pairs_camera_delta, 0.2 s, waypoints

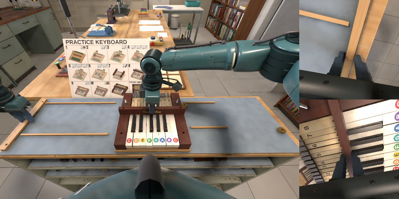R 10 39 520, 0 71 70, 1 70 -71, 14. L -549 89 567, 0 72 69, -100 0 0, 27. Base. Head 0 45. Camera 488, 0 -71 -70

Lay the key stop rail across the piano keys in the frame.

R: position x=+0 y=+1 z=+1 grip=-14 | L: position x=+0 y=+0 z=+0 rotation rx=+0.6 ry=+0.0 rz=+0.0 grip=-27 | base forward=+0 left=+0 turn_left=+0.0 | head pan=+0.1 tilt=+0.0
